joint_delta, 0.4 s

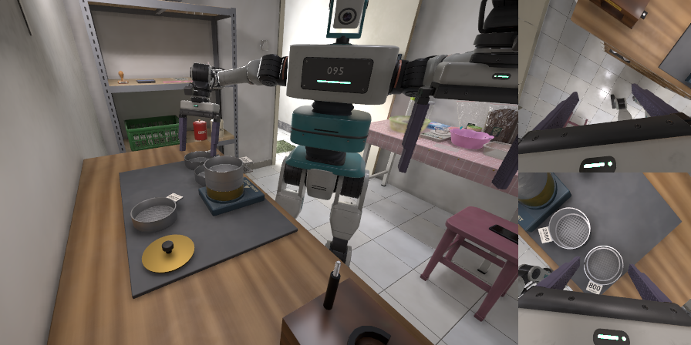R joints 120 112 -115 137 -102 86 -155, 310 -416 67, 26 1 -97, 3 -100 0, 116. L joints 115 42 -101 85 -72 98 -137, 505 246 212, 0 0 -100, 0 -100 0, 128. Torso joints 349. Base. Camera 955 74 384, -83 -32 -46, -37 93 2

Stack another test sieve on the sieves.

R464502456495451438502500 B500500500
